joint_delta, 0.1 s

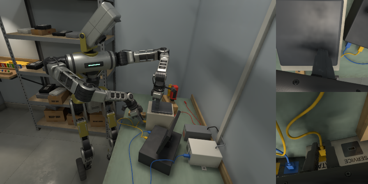R joints 77 -18 -115 80 -130 51 -112, 347 233 31, 33 40 -86, -78 63 0, 15. L joints 112 65 -120 112 -86 77 83, 402 302 166, 2 1 -100, 62 -78 0, 0. Torso joints 418. Base. Camera 1020 -239 697, -75 47 -47, 51 86 5

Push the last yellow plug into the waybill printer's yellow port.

R500502500504486499510485 L505504505504514512498501 T499
